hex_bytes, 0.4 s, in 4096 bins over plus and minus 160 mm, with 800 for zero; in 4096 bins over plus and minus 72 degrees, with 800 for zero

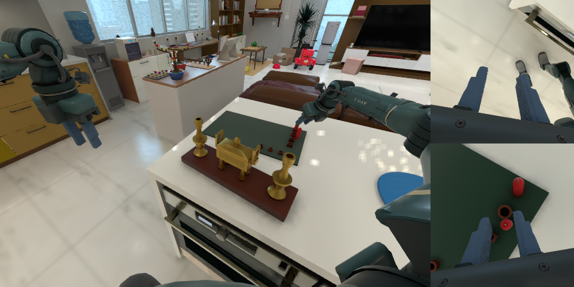R 384 386 648, -12 86 49, 97 1 23, 29. L -324 261 343, 0 100 0, 97 0 -23, 38. Base. Head -22 38. Camera 486, 0 62 79, 100 0 0

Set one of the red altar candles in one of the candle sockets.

7598129347F77EF7FDBB7800800800800800800A6C800800800800800
